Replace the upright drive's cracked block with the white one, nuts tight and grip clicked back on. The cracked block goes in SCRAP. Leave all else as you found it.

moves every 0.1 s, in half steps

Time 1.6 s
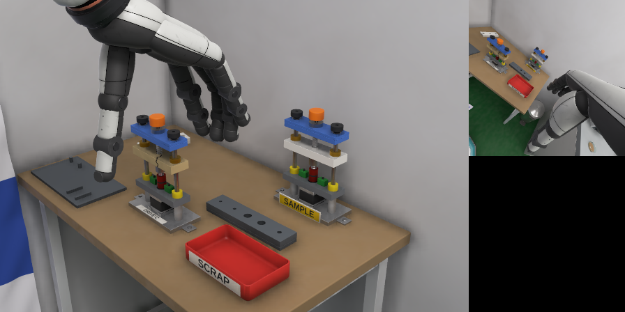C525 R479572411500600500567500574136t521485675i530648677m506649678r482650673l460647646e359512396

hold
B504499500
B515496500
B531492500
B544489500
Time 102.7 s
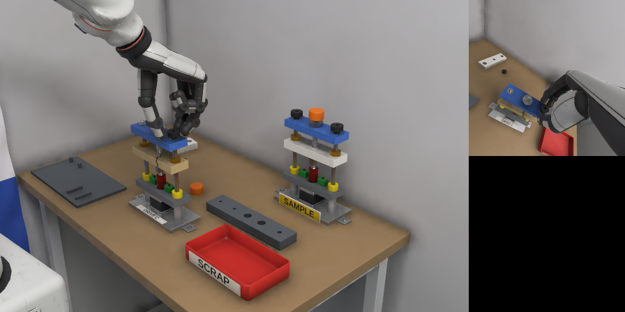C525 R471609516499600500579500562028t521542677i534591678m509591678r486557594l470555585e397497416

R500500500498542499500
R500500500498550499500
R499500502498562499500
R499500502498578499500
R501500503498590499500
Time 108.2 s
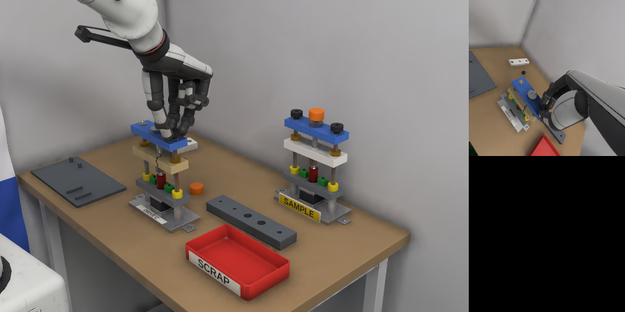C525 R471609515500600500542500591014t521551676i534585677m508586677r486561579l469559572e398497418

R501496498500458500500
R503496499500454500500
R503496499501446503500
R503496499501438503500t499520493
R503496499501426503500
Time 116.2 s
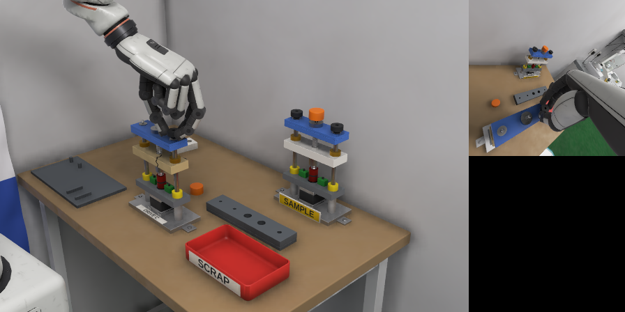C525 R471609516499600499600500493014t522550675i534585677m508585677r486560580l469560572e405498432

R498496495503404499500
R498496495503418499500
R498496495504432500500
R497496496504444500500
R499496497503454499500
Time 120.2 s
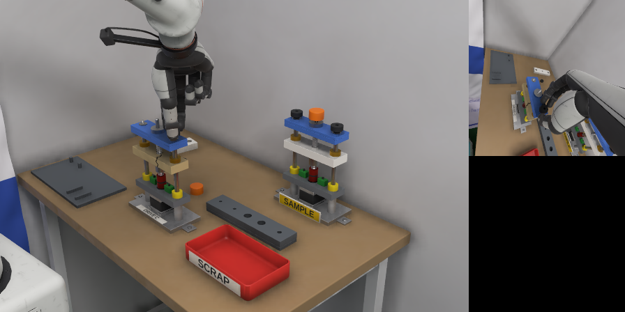C525 R472608515499600499504501600027t521542676i534591678m509591678r486557591l469557581e407497425

R497504498502562497500r500500503l500500502
R497502498502554497500
R497500498500546496500t500499501l501499501
R498500499499538497500l501499501
R499498502501534498500
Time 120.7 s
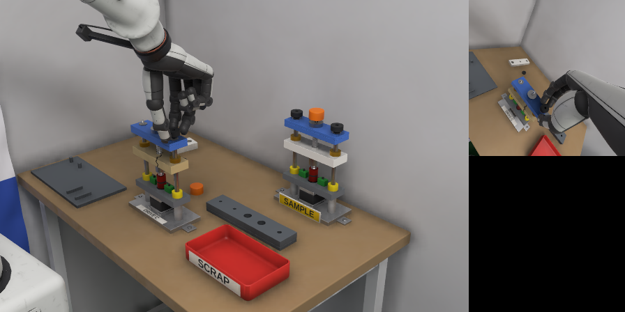C525 R471609515499600500547501588028t521541677i534591678m509591678r486557594l469557583e399497418

R499498502501532498500l501499501
R498498499499530497500
R498500499499528497500l500499501
R498498499500528500500
R498498499500530500500l500500501
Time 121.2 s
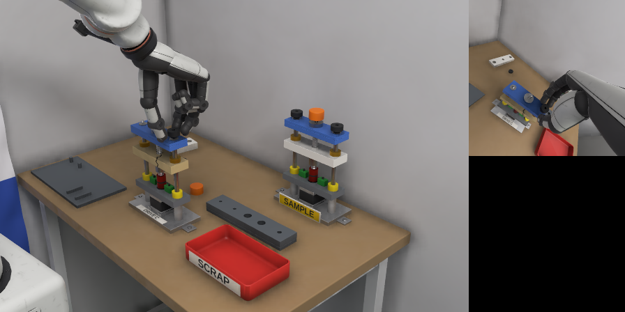C525 R471609515499600500570500571028t521541677i534591678m509591678r486557594l469555584e397497416

R500498500498532499500
R499500502498534499500
R499500502498540499500
R500498500500548500500
R500498500500562500500
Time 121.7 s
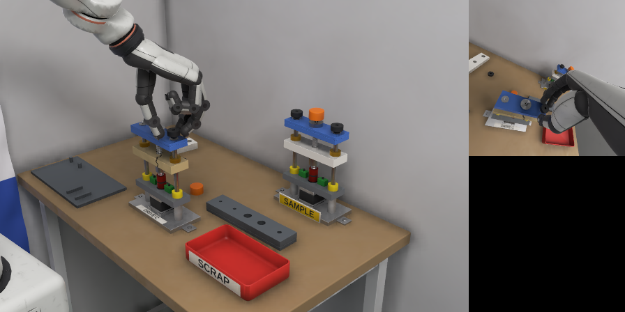C525 R471609516499600501592500539029t521541677i534591678m509591678r486557594l470556585e398497417

R500500500498574499500
R501500503497584498500
R501502503498594499500
R499502502497600501500
R500502500496604503500
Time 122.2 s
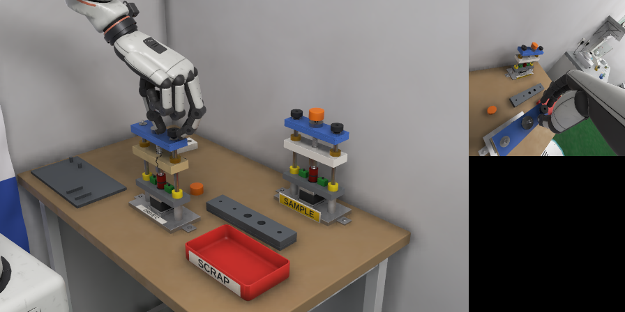C525 R471608516501600501590500456029t521541677i534591678m509591678r486557594l470556585e406498436

R500504500496608503500
R500504500496608503500
R500504500498608503500
R501504498499608502500
R501504498501610503500
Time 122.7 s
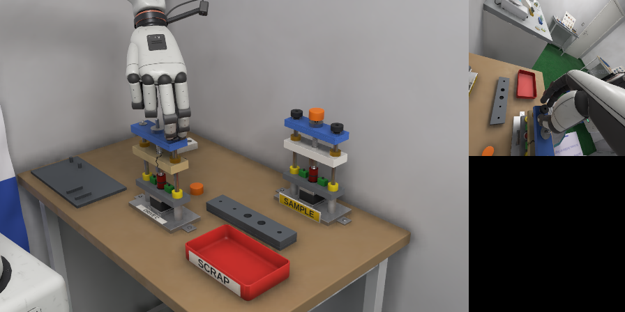C525 R472609517502600500520500402029t521541677i534591678m509591678r486557594l470556585e418509460

R501502498500608504500
R502502497502610505500
R502502497503608504500
R500500496503608502500
R500498496503606502500
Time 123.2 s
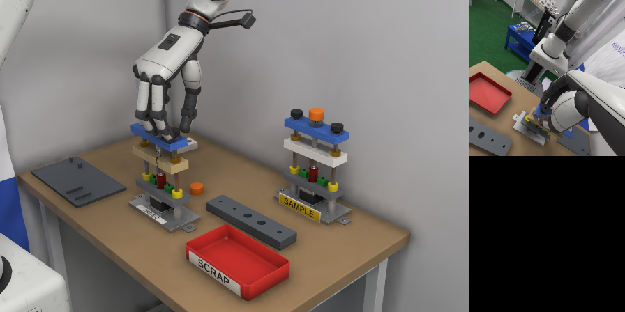C525 R472609517502600499421500439029t521541677i534591678m509591678r486557594l470556585e433517464

R500498496503590504500t501506500i500496500m500496500
R499496497504560505500
R498496499505532503500t500506500i500495500m500496500
Rt500504500i500495500m500495500
Rt500503499i499499500m500499500
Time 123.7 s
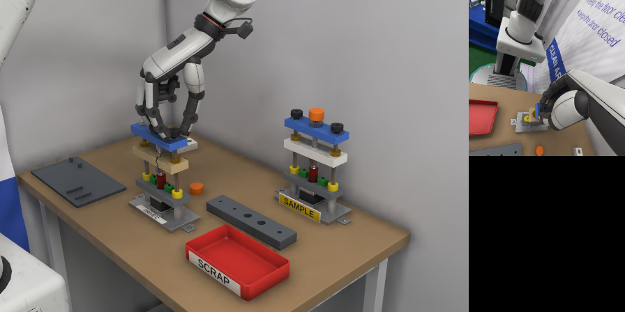C525 R472609516500600499403500474019t521547677i534587678m509587678r486557594l470556585e436515459

Rt501512496i498495498m499495498r500500497l501500497
Rt502521493i498491497m499492496r500500496
R498500499502488501500t502524492i498488496m499490495r500500496l501501496
R498498499500460500500t502521493r500500496l501501496
R496498500500430500500t501516495i498491497m500493497r500500496
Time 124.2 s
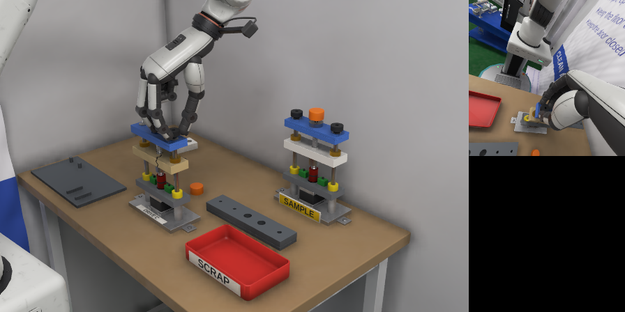C525 R473609516499600500411500455014t522550676i534586678m508586677r486557589l470557580e436516460

R495498502501406498500t501518494i498490497m500492497r500500496l500501497
R496496500500396500500t500521493i498489497m500491497r500501496l500501497
R496496500498392499500t500522492i498488496m500490496r499501496l500501497
R496498500497390498500m500491496r499501496l500501497
R496496500497390498500r499501496l500501497
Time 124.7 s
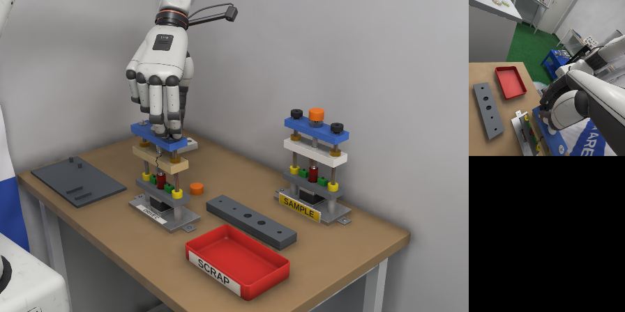C525 R472609517499600500488500401013t523550676i534585678m508585677r486558583l469558575e426514465

R497496498498390499500
R495496497501388498500r500502498l500501498
R496496495501390498500
R497494496499390497500
R497494496501390498500t499522492r499502499
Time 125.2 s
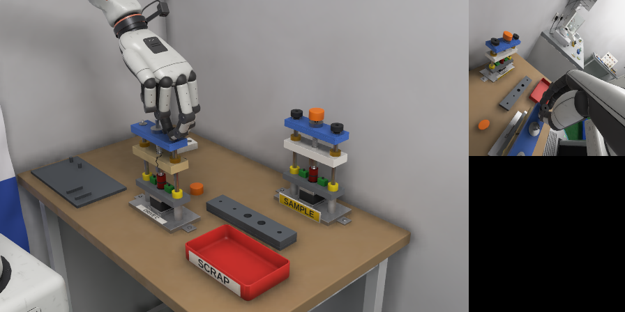C525 R471609517500600499579500438013t523550676i534585678m508585677r486560580l469560573e411502449

R497494496501392498500
R498494495501394498500
R498494495503398499500
R498494495503404499500
R500494496503418499500
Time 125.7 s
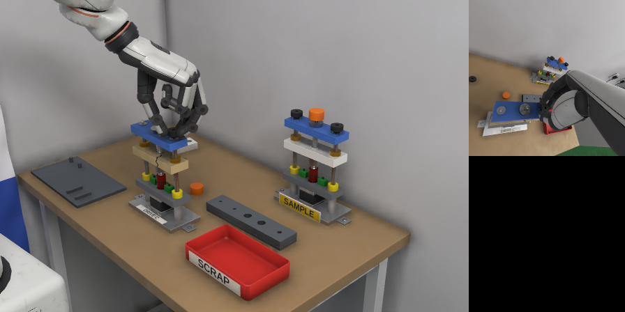C525 R471609516500600499596500528013t522551676i534585678m508586677r485561580l469560572e401497423

R499496497503434499500
R499494497503446499500
R499494497503454502500
R501494498503460502500
R501494498503464499500
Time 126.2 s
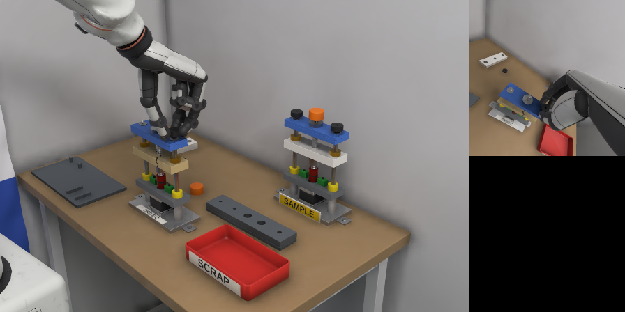C525 R471609515500600499574501568013t521551676i534585678m508586677r485561580l469560572e397497416

R501494498503470499500
R501494498502472501500
R501494498502472501500
R501494498500470500500
R501496498500470500500
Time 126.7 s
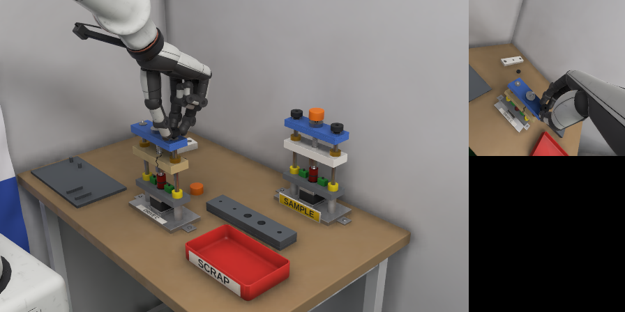C525 R471609515501600499552500585013t521551676i534585678m508586677r485561580l469560572e397497416

R501496498502468501500
R501494498502464501500
R503496499502460501500t500521493
R501498498499454502500
R501502498499444502500
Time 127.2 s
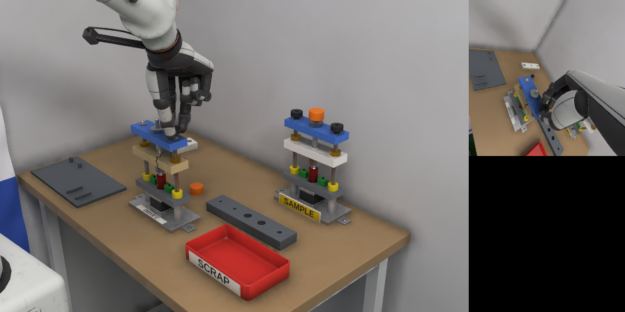C525 R472608516501600500517500599013t521551676i534585678m508586677r485561580l469560572e401497421

R501500498501438503500
R501502498501426503500
R501502498499416502500
R501502498499404502500
R501502498498396503500
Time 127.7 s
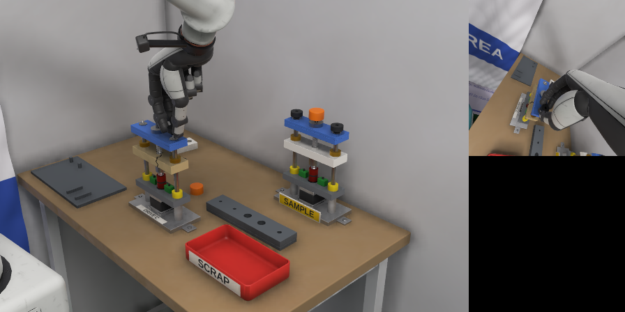C525 R472608516502600502443500582013t521551676i534585678m508586677r485561580l469560572e418499433

R501502498495392504500
R501502498495392504500
R501502498496422503500
R499504497496460503500
R497502496496486503500
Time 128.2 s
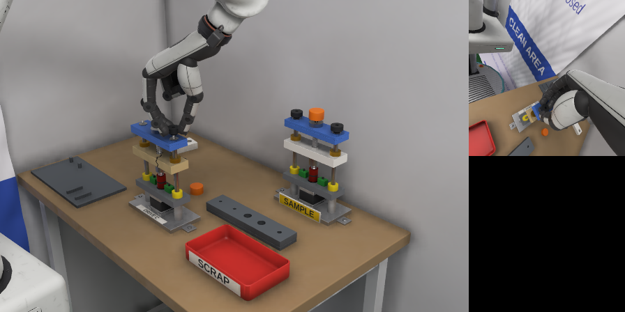C525 R473608516500600502404500527013t521551676i534585678m508586677r485561580l469560572e433508448

hold
R499500497497500501500t501515495i497490497m500492497r500501499
Rt500513496i498491497m500493497
hold
hold
